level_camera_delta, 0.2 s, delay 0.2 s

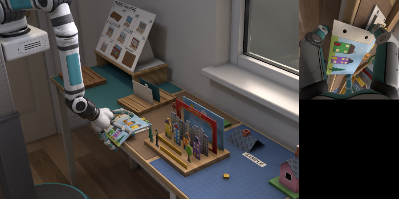R -177 921 1556, 56 74 36, 82 -54 -18, 150, tips 0 -83 147, 80 -26 146, 48 67 147, -50 68 146, -79 -25 146. Base. Camera 929, -2 45 89, 100 5 0

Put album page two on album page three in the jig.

R503480503478500536485t500500500i481512504m500500500r518484504l500500500 B500500500
